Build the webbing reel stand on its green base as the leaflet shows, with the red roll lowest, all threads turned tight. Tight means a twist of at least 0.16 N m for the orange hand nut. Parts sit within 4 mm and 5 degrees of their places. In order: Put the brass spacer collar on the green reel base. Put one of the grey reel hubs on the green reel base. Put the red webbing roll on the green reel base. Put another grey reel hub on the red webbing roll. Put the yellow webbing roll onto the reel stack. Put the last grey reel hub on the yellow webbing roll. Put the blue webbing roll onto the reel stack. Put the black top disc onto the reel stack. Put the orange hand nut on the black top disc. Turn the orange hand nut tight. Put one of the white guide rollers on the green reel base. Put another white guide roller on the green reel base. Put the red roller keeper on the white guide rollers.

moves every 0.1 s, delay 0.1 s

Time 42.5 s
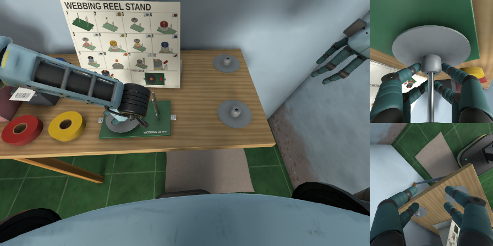C560 R606578339483598512442500418052t518466631i519533631m481533631r481467631e624549261 L440613328445574540442501419035t519525631i519474631m481493627r481507627e410527291

Lt500507500i500492500m500480504r500520504
Lt500503500i500497500m500482504r500518504
Lt500499500i500501500m500489502r500511502
Lm500494501r500506501
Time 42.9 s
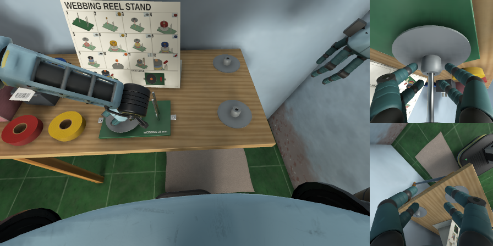C560 R606578339483598512442500418052t518466631i519533631m481533631r481467631e624549261 L440613328446574540442501419050t519533631i519467631m481475630r481525630e410527291

hold
Lm500498500
hold
Lr500501500
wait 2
L505490494498500497500
L511478491495500494500t500506500i500494500m500494500r500506500
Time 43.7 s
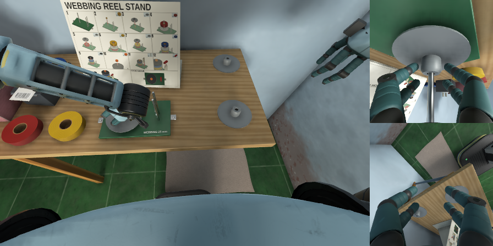C560 R606578339483598512442500418052t518466631i519533631m481533631r481467631e624549261 L440613328446574540442501419047t519532631i519468631m481469631r481531631e410527291

L511461491492500490500t500518500i500483500m500482500r500518500
L506448495490500486500t500529500i500471500m500471500r500529500
L499440500488500484500t500535496i500464496m500463496r500537496
L493438504488500483500t500527494i500471494m500471494r500529494
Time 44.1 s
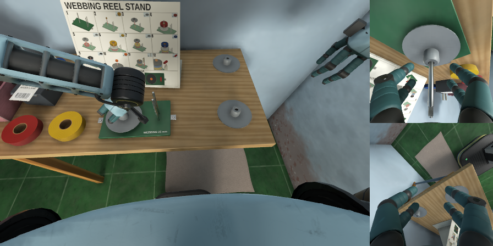C560 R605578339483598512442500418052t518466631i519533631m481533631r481467631e624549261 L444603325453581534442500419077t519548632i519455632m481455632r481545632e405522285

L491444506489501485500m500482495
L492454505491500488500r500508497
L495470503494500492500
L497485501
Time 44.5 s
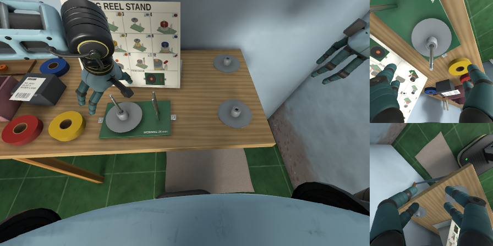C560 R606578340483598512442500418052t518466631i519533631m481533631r481467631e625549261 L442585327468592523441500419112t519574626i519427627m481427627r481573627e396519275

hold
hold
hold
hold
B499506500
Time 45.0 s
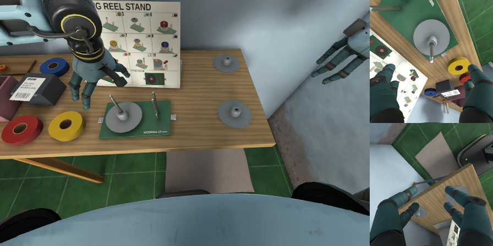C560 R606578339483598512442500418052t518466631i519533631m481533631r481467631e624549261 L442581327471594520442500419112t519574626i519426626m481426626r481574626e394519274

B498515500
B497527500
B496537500
B494546500
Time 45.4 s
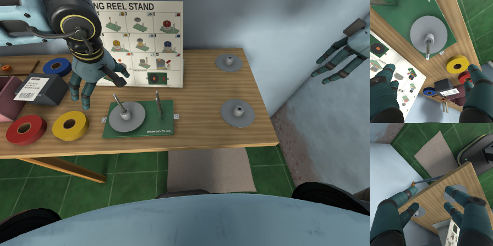C560 R605579339483598512442500418052t518466631i519533631m481533631r481467631e623549261 L441581327471594520442499419112t519574626i519426626m481426626r481574626e392519273

B493554500
B492560500
B492564500
B491567500
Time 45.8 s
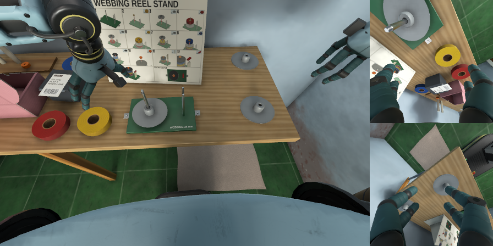C560 R605578339483598512442500418052t518466631i519533631m481533631r481467631e624549261 L441581327471594520442499419112t519574626i519426626m481426626r481574626e394519274

B491568500
B492566500
B493562500
B493557500
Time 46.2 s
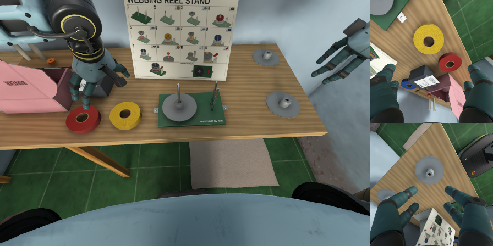C560 R606578340484598512442500418052t518466631i519533631m481533631r481467631e625549261 L442581327471594520442500419112t519574626i519426626m481426626r481574626e395519274

B493551500
B494543500
B496533500
B497523500
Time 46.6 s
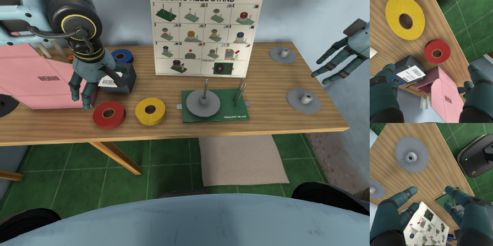C560 R606578339484598512442500418052t518466631i519533631m481533631r481467631e625549261 L442581327472594520442500419112t519574626i519426626m481426626r481574626e395519274

B499512500
hold
hold
hold
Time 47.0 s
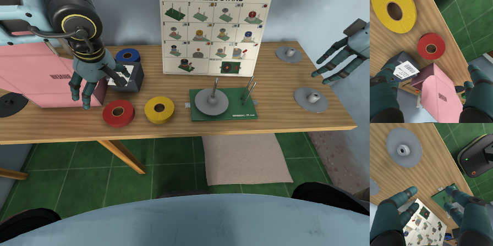C560 R606578340484598512442500418052t518466631i519533631m481533631r481467631e625549261 L442581328472594520442500419112t519574626i519426626m481426626r481574626e395519274

hold
hold
hold
hold
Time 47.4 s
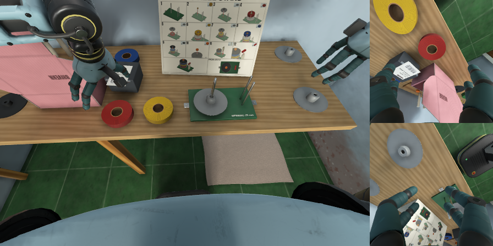C560 R606578339483598512442500418052t518466631i519533631m481533631r481467631e624549261 L442581327471594520442500419112t519574626i519426626m481426626r481574626e394519274

hold
L499515499
L499532498
L498551498
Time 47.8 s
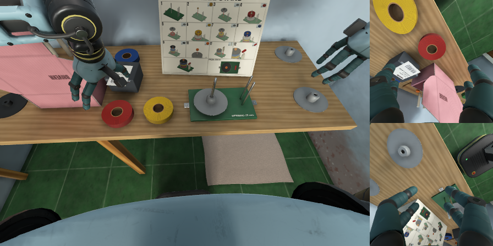C560 R606578339483598512442500418052t518466631i519533631m481533631r481467631e624549261 L442582327471594520442499419112t519574626i519426626m481426626r481574626e394519274

L499561498501500500500
L499561497e504520515
L499552497
L499533497
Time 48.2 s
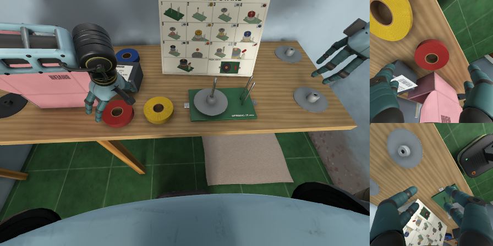C560 R606578339483598512442500418052t518466631i519533631m481533631r481467631e624549261 L442600327471593520442499419112t519575626i519426626m481426626r481574626e395526278

hold
L499505498
hold
hold
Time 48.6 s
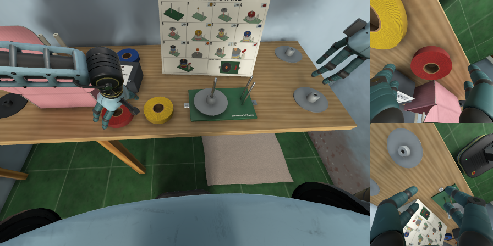C560 R606578339483598512442500418052t518466631i519533631m481533631r481467631e624549261 L441608327471593521442500419112t519575626i519426626m481426626r481574626e395528280

hold
L496510501
L493520503
L491528505
L490529506
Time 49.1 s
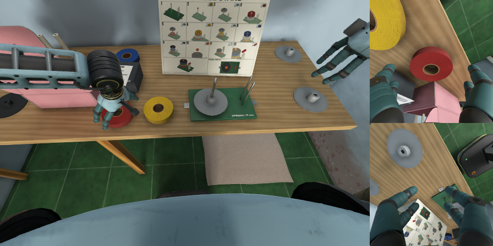C560 R606578339483598512442500418052t518466631i519533631m481533631r481467631e624549261 L441611327471593521442500419112t519575626i519426626m481426626r481574626e395530281

L492526505
L493521503
L495513501
hold
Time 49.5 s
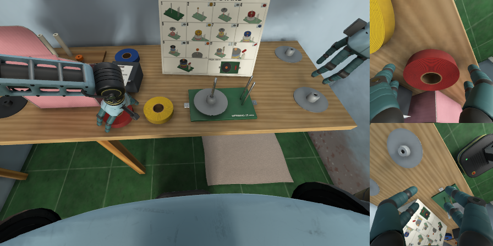C560 R606578339483598512442500418052t518466631i519533631m481533631r481467631e624549261 L438619329471593521442500419112t519575626i519426626m481426626r481574626e395534282

hold
Lt500495503i500505503m500506504r500493504
Lt500489505i500511505m500512505r500487505
Lt500489504m500512504
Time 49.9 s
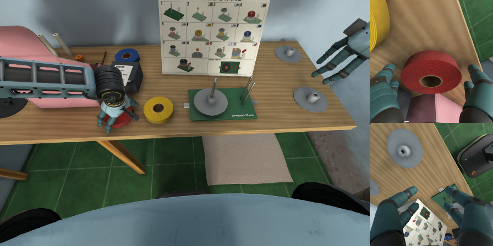C560 R606578339483598512442500418052t518466631i519533631m481533631r481467631e624549261 L437621330471593521442500419112t519574626i519427627m481427627r481573627e395535283

Lt500490503i500510503m500512502r500489502
Lt500492501i500508501m500507501
Lt500494501m500501501r500499501
Lt500495500i500505500
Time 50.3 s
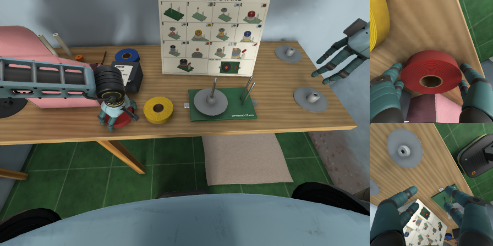C560 R606578339483598512442500418052t518466631i519533631m481533631r481467631e624549261 L437621330471593521442500419106t519561631i519438631m481436630r481563630e395535283

Lt500496501i500507502m500511503r500489503
Lt500487502i500521504m500527504r500474504
Lt500478502i500535502m500541502r500460502
Lt500476502i500538501m500543501r500457501
hold
Lr500459502
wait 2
L504486498
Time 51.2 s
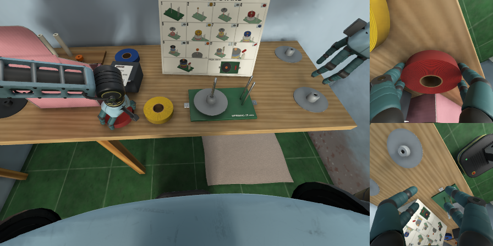C560 R606578339483598512442500418052t518466631i519533631m481533631r481467631e624549261 L437621330471593521442500419096t519556632i519443632m481438631r481562631e395535283

L511472495
L529464493
L546464490e529480516
L559468490
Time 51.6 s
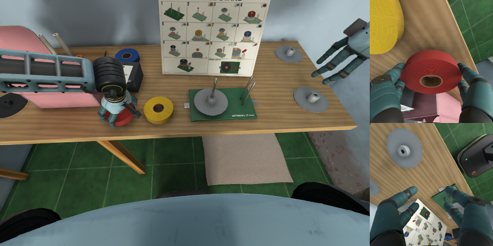C560 R606578339483598512442500418052t518466631i519533631m481533631r481467631e625549261 L443613328471593521442500419096t519556632i519443632m481438631r481562631e396532282

L565469492
L565467495
L563463498500500500500
L559458501
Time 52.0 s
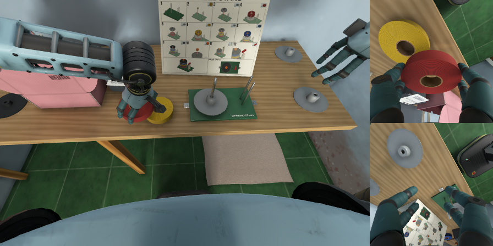C560 R606578339483598512442500418052t518466631i519533631m481533631r481467631e624549261 L463603326470593521442500419096t519556632i519443632m481438631r481562631e410526290

L557454502
L557453501
L556454499
L550460497
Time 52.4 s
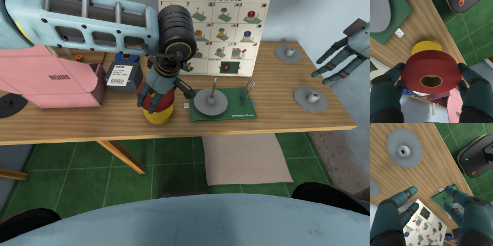C560 R605578339483598512442500418052t518466631i519533631m481533631r481467631e624549261 L483588327470593520442499419096t519556632i519443632m481438631r481562631e425521294

L541467495
L526479496e525492498
hold
hold
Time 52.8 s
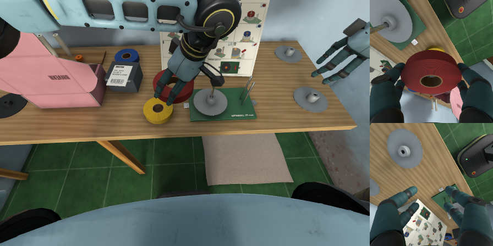C560 R605578339483598512442500418052t518466631i519533631m481533631r481467631e624549261 L495578326470593520442499419096t519556632i519443632m481438631r481562631e437518294

Lt499477502i501537501m501541502r501459502
hold
hold
B502497500
B509489500
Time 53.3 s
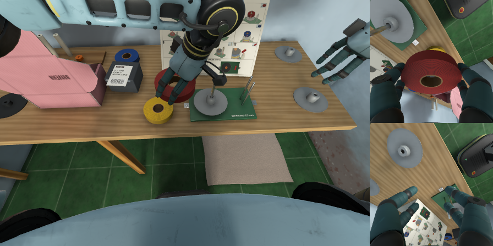C560 R605578339483598512442500418052t518466631i519533631m481533631r481467631e624549261 L496578326471593521442500419096t519555632i519443632m481438631r481562631e439517293

B518477500
B526466500
Li501537501m501541502r501460502 B532457500
Li501537501m501541502r501460502 B536453499
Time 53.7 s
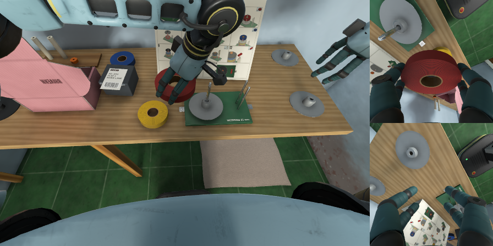C560 R606578340484598512442500418052t518466631i519533631m481533631r481467631e626549262 L496578327471593521442500419096t519555632i519443632m481438631r481562631e440517295

Li501537501m501541502r501460502 B536453499
Li501537501m501541502r501460502 B533458499
Li501537501m501541502r501460502 B527465500
Li501537501m501541502r501460502 B519475500
